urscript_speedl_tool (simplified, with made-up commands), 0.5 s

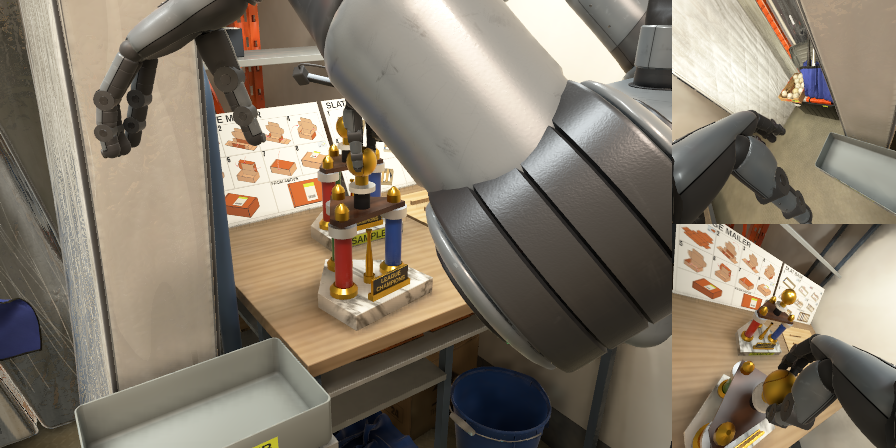R 37 239 889, 1 100 1, 21 -1 98, 48, tips 16 13 123, 26 78 124, 6 78 125, -14 43 56. L -138 102 477, 1 100 1, 100 -1 1, 96, tips 17 13 122, 29 -106 123, 6 -107 125, -18 -107 121. Base. Camera 509, -1 38 93, 100 3 0

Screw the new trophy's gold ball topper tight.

right: speedl(in_tool([0.000, -0.001, 0.000, 0.00, 0.00, -0.61]), a=5)
right: rq_move(110)
right: set_thumb([0.001, -0.020, 0.002])
right: set_index([0.000, 0.012, 0.001])
right: set_middle([0.000, 0.014, 0.002])
right: set_ring([0.000, 0.000, 0.000])
left: speedl(in_tool([0.000, 0.000, 0.000, 0.00, 0.00, 0.00]), a=5)
left: rq_move(0)
left: set_thumb([0.000, 0.000, 0.000])
left: set_index([0.000, 0.000, 0.000])
left: set_middle([0.000, 0.000, 0.000])
left: set_ring([0.000, 0.000, 0.000])
set_base([0.000, 0.000, 0.000])
